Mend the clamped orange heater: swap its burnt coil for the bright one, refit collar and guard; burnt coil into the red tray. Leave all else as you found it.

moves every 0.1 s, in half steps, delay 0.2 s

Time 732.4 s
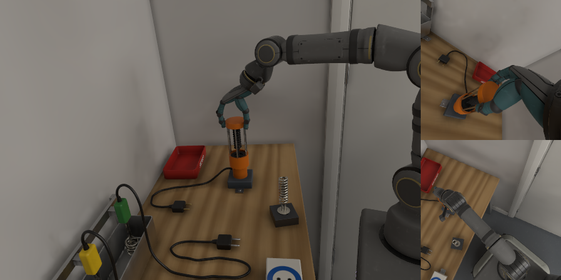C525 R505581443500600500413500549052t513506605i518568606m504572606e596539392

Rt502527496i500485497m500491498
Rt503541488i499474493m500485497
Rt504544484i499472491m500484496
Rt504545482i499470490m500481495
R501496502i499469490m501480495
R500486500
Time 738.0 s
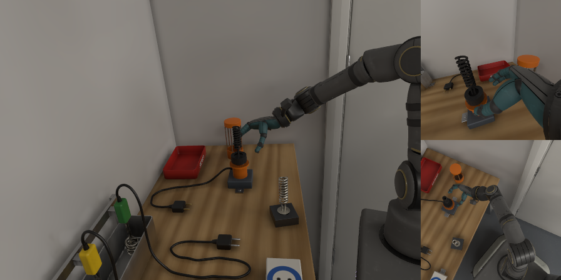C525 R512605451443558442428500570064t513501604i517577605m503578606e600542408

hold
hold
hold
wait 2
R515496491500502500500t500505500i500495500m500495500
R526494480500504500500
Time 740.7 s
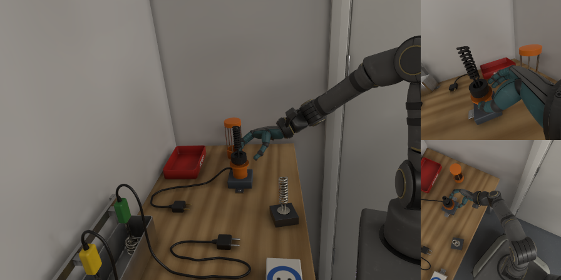C525 R513607446439553441430499571047t511511604i517572605m503570605e600541405

R455502445i501494501
R457502445i500492501
R446500484i500492500m501492500
R440500530i500494500m501493500
R463500554i500499500m500498500
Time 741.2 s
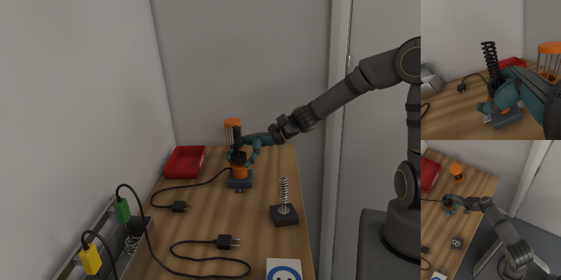C525 R504607437440553440429499571049t512509604i518569605m503571605e598541403

R503500550i500502500m500501500
R534500544
R544500551t498505500i500502500
R543500557t497507500e518508519
R541500554t497510500e518506519
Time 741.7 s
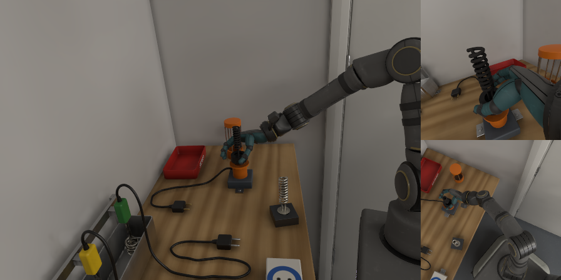C525 R503607446440553440429500571056t515501604i518569605m504570605e599543412

R553500518t496513500
R559500472t497513500
R535500445t500504500
R495500449t501498500
R464500457
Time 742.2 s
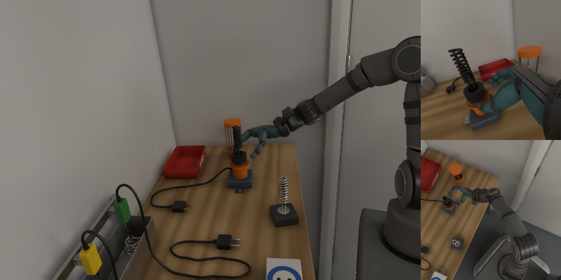C525 R513607448440553440430499571045t511513604i518570605m504570605e600541407

R454500455t501497500
R455502445i500495500
R459502446i500492500m500495500
R448500484i500492500m500492500
R438500529t500499500m500493500
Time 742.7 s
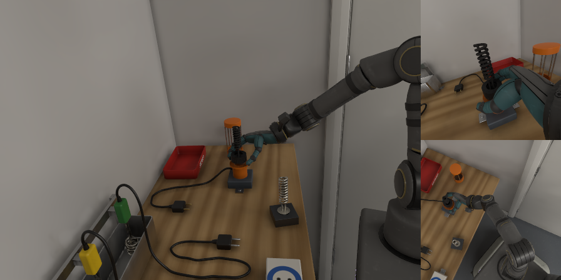C525 R506607439440553441430499571052t512509604i518573605m504575605e598540403

R463500554i500499500m500498500
R505500553i500502500m500501500
R536500545
R544500551t497505500
R543500557t497507501
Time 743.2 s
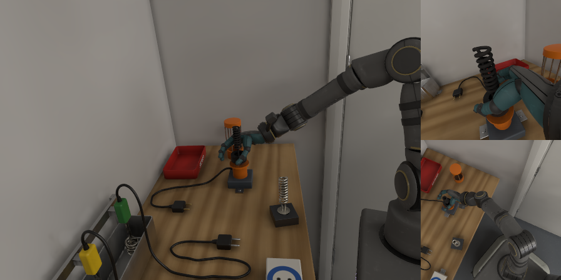C525 R501607445440553440429500571054t515503604i518569605m504570605e599543412

R541500554t497510500
R553500518t496514500
R559500472t497513500
R535500447t500504500
R497500450t501498500
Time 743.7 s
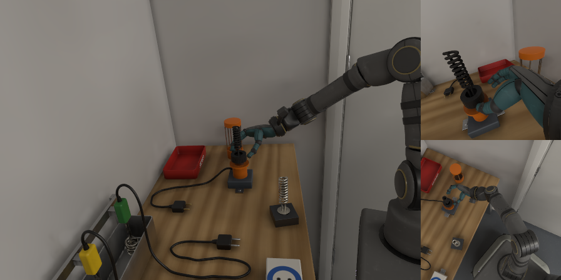C525 R511607450440553440429500571046t511511604i518570605m504570605e601542410

R466500458t501496500
R454500455
R453502444t501498500
R457502445i501493501m500495500
R446500484i500492501m500492500e502510538
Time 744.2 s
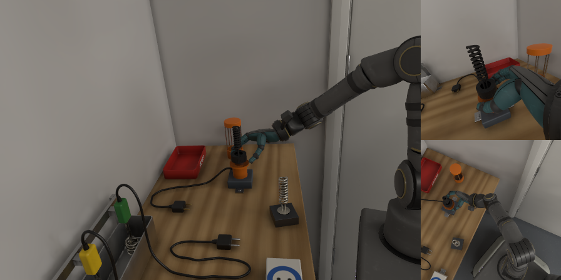C525 R507607441439553441430499571054t512509604i518575605m503577605e598541403

R438500529m500493499
R465500555i499498500m500498500
R505500551i500502500m500501500
R535500547t499501500
R544500551t496505500
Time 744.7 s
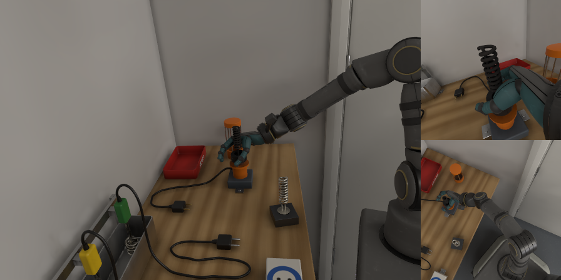C525 R500607443440553440429500570052t516504604i518568606m503569605e599543413

R541500556t496507500
R539500556t496510500
R539500533t496513500
R537502500t497513500
R531500485t500504500
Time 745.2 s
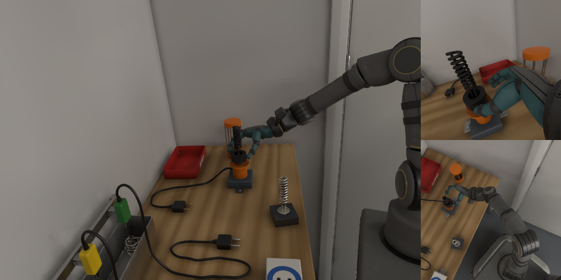C525 R508607453440553440429500571050t512508604i518570606m503570605e601544414

Rt501498500
Rt502496500
hold
hold
hold
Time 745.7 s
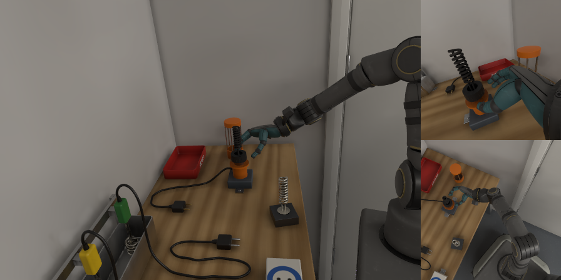C525 R512607451440553440429500571048t513509604i518570606m503570605e601543411

hold
hold
hold
R499500498
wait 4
R512498485
R520496470
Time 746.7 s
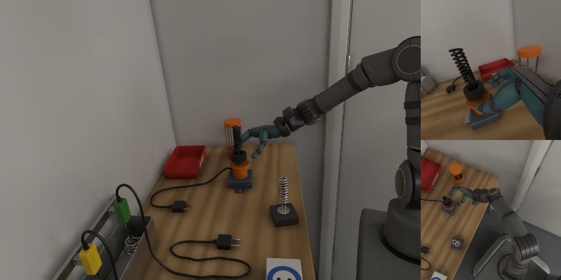C525 R512607450440553440429500571048t513509604i518570606m503570605e601542410

R506496462
R479498461
R458500462
R451500452
R455502443i501493500
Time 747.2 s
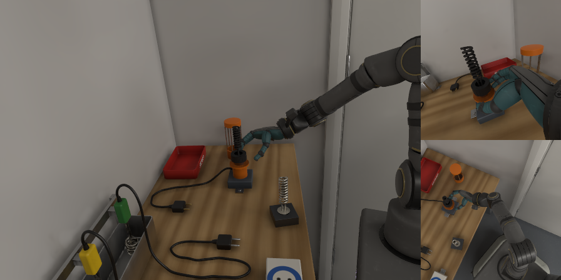C525 R511607445439553441430500572052t513509604i517576605m503572605e599541404

R457502445i500491500m501494500
R448500484i500491500m501491500
R440500530i499492500m500493500e507524584
R463500552i499497500m500499500
R503500552i500502500m500501500
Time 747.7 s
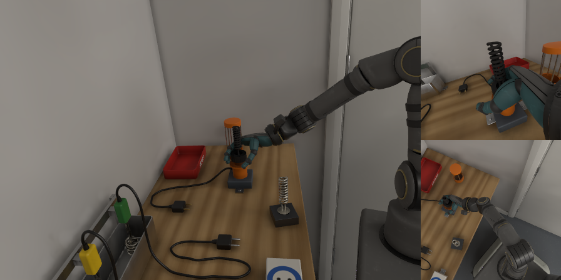C525 R501607439440553440429500571047t513509604i518567605m504569605e598542407

R535500547i500503500m500502500
R544500551i500503500
R541500554t497506501
R538498551501500498500t496509501
R547494519509496490500t497512500
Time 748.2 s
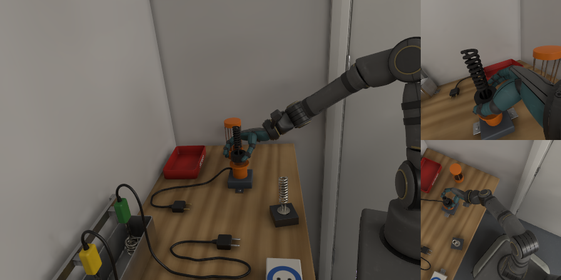C525 R505607448440553440429499571057t514500604i518570605m504570605e601543413

R552488476517490482500t498512500
R529484452525486478500t500504500
R495486455528484474500t501498500
R468492465529484475500
R460496471529484475500t501497500
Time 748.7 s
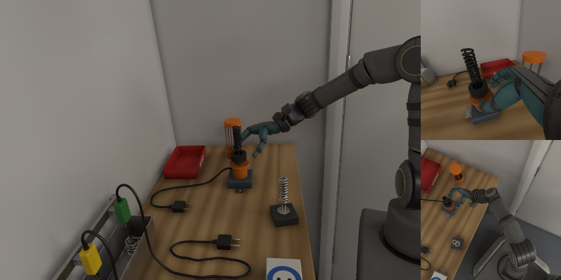C525 R512605446450566444425500566047t512512605i517572605m504570605e599540402

R465496485526486480500i501495500
R473496499521488483500i500494501
R483498510i500495501m500497500
Ri500498500
Ri500501500
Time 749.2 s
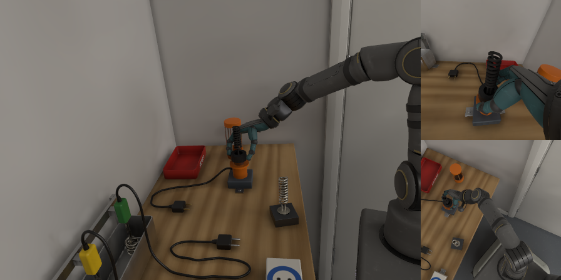C525 R506605444466581453419500559049t512509605i518569606m504570605e597540402

hold
hold
Rt500504500i500496500m500495500
hold
Rt500504500m500495500
Rt500501500i500494500m500495500
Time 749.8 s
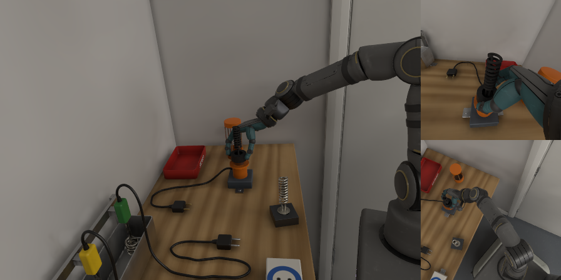C525 R506605445466582453419500559043t513511605i518567606m504566606e597541403

R498498501t500499500i500494500m500499500
Ri500494500
Rt500505499i500498499m500498499
R499500502500498500500t501511499i500496499m500496499
R499500502502488501500t501515498i500494498m500495499
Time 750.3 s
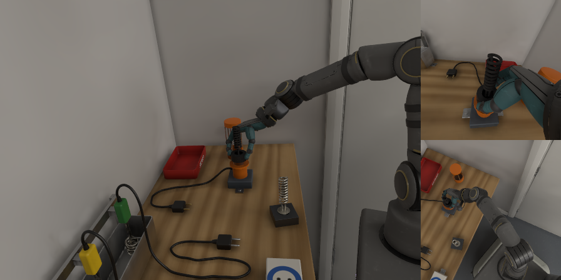C525 R506605445466582453419500559040t512510605i518562606m504564605e597541403

R498498501502474501500t501513499
R496496501500456500500t501513498i499492499m500495499
R495492503500446500500t501513498
R497472503500450500500t501514498e500528570
R499446504500464500500e499518541
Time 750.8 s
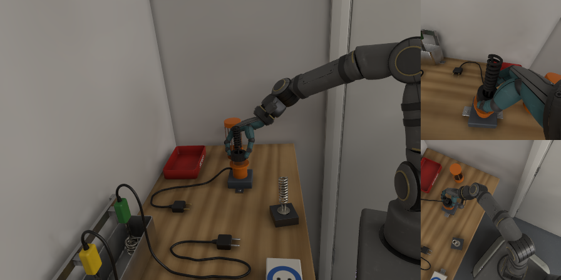C525 R505604445476582448409500541038t513512604i518562605m503563605e597543412

R499420502t500514498i500491498m500494499
R500404500500496500500
R500398500500504500500
R502398501500508500500
R515406506
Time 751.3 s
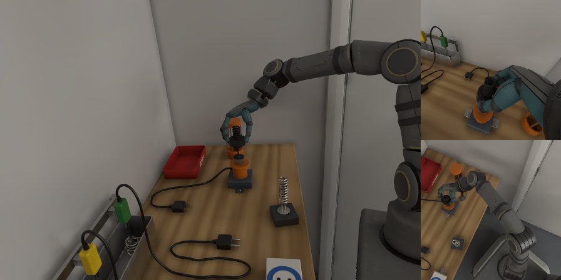C525 R506589445484582445404500527037t513512604i518562605m503563605e597544414

R531422514498506499500
R557454525498508499500
R578486535498512499500
R591528540500528500500
R593560541500544500500
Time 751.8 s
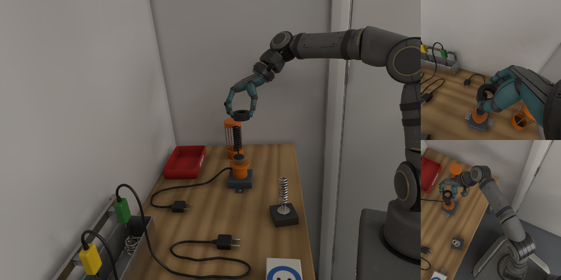C525 R513575448481582446406500533037t513512604i518561605m503563605e599542408

R583590536500552500500
R571612529500552500500
R546632520501538498500
R526644511501522498500
R511646505
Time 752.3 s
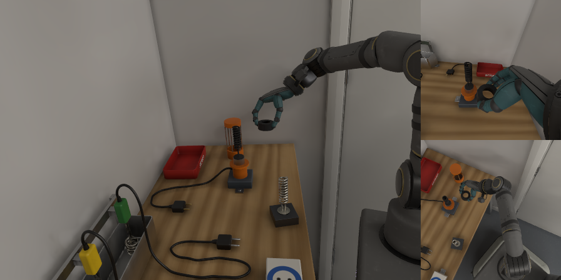C525 R529593455464582455421499561037t513512604i518561605m503563605e597539392

R504636501
R500612500
R500584500
R500558500
R500538500e513506530
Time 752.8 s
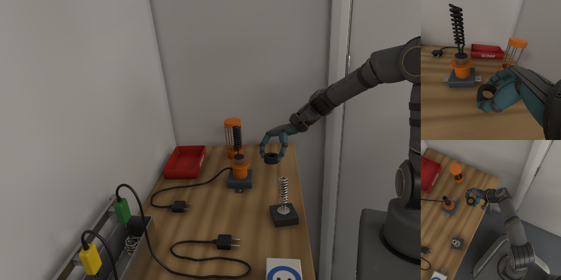C525 R531619456463582456423500564037t513512604i518561605m503563605e601541404

R500522500
hold
hold
hold
Rt499511499i500494499m501496499
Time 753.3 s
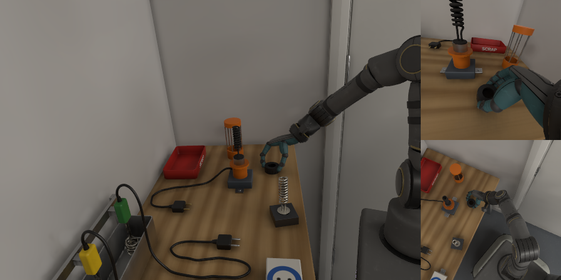C525 R531624456463582456423500564037t513512604i518562605m503563605e602542408

Rt500504500i500498500m500498500
Rt500499500i500501500m500501500
R498498501500502500500i500501500
R498484501t500499500i500502500m500502500
R498464501t500498500i500502500m500503500
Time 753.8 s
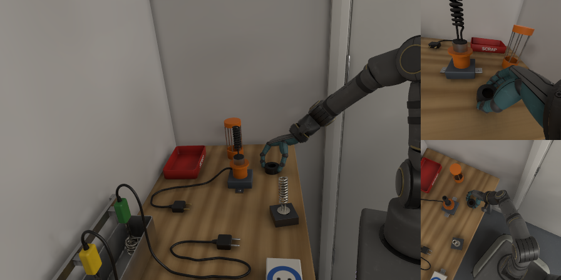C525 R531624456463582456423500564041t513510605i518563606m503564606e602542408

R499434502t500495500i500507500m500507500
R500406500t500496500i500507500
R496386499498498501500t500499500
R486376498495498503500
R466376497487494509500
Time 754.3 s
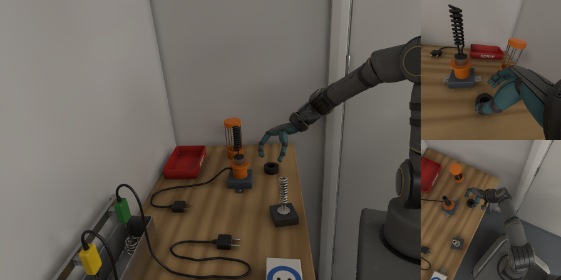C525 R530610456463582456424500564052t513506605i518570606m503571606e599539398

R446384494482492514500
R425404493476490519500
R418424491474488522500
R425448493475490518500
R443466495482492514500
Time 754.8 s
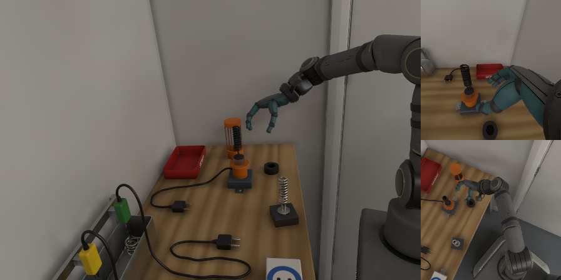C525 R519587454459572445420500560052t513507605i518571606m503571606e599540400

R468482498489496510500
hold
hold
hold
hold
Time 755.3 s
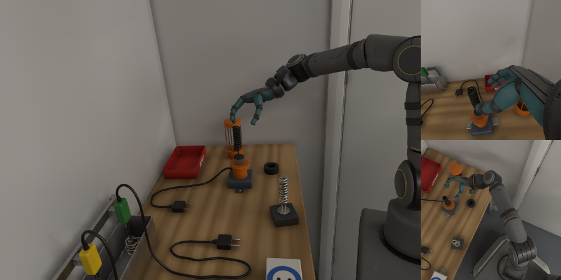C525 R512583453456564437418500557052t513507605i518571606m503571606e600541407

hold
R492510490t500503500i499498500m500497500
R483522479t500505500i499495500m500495500
R476534467t500505500m500495500
R472538464t500504500i500495500m500495500
R476534467t500504500i500495500m500494500
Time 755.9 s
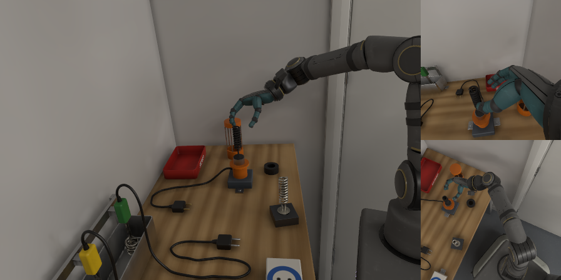C525 R510586451456564437418500557044t513511605i517567606m503567606e599541406

R482526475t500504500i500494500m500494500
R490514485t500504500i500494500m500494500
Rt500504500i500494500m500494500
Rt500504500i500494500m500494500
Rt500505500i500494500m500494500
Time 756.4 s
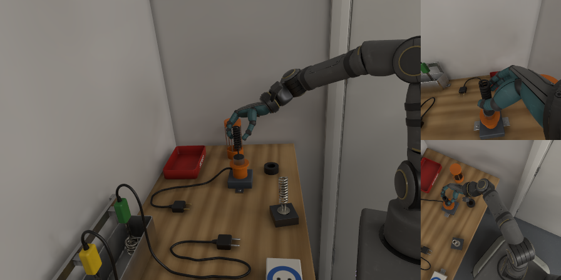C525 R506591445456564437418500557030t513516605i517559606m503558606e598541405

R499500502t500505500i500494500m500494500
Rt500505500i500494500m500494500
Rt500506500i500493500m500494500
Rt500504499i500497499m500498499
Rt500511497i500494497m501497498
